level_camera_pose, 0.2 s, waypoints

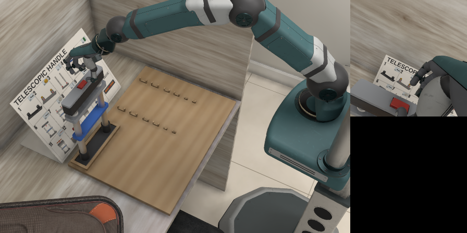R -287 1070 989, -16 95 -26, -85 0 53, 30, tips 16 16 109, 16 79 111, 6 44 74. Base. Camera 1456, 0 79 62, 100 -1 0
R428768497484595474415500553030t500500500i500500500m500500500 B500500500

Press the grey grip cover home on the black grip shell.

R428768497484595474415500553058t498477515i499523513
